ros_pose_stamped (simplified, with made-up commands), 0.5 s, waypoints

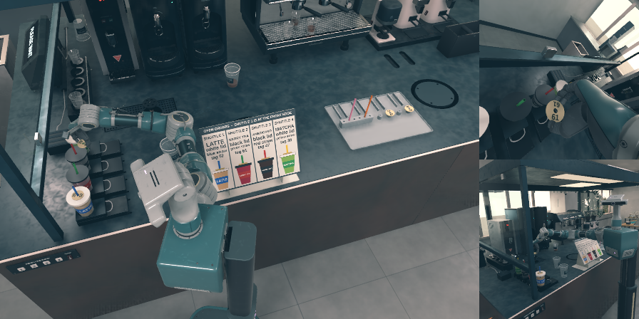R 608 -468 291, 2 -1 -100, 87 -49 2, 42, tips 16 17 124, 24 75 126, 7 74 125, -10 41 61, -22 40 55. Base. Camera -151 504 1438, 8 -64 -77, -99 -12 0
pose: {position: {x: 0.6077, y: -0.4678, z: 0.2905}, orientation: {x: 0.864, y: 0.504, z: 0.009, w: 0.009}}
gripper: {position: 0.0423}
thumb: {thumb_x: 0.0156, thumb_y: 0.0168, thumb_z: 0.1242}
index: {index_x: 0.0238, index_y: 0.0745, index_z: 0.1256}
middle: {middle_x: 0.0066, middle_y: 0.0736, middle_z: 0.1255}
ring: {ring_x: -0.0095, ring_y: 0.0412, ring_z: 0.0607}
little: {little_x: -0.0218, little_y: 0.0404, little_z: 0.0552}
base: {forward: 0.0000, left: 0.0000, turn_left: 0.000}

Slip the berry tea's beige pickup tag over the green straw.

pose: {position: {x: 0.6112, y: -0.4590, z: 0.2564}, orientation: {x: 0.861, y: 0.508, z: 0.008, w: 0.009}}
gripper: {position: 0.0272}
thumb: {thumb_x: 0.0146, thumb_y: 0.0218, thumb_z: 0.1242}
index: {index_x: 0.0231, index_y: 0.0721, index_z: 0.1248}
middle: {middle_x: 0.0066, middle_y: 0.0712, middle_z: 0.1244}
ring: {ring_x: -0.0096, ring_y: 0.0404, ring_z: 0.0610}
little: {little_x: -0.0216, little_y: 0.0404, little_z: 0.0551}
base: {forward: -0.0001, left: 0.0000, turn_left: 0.000}
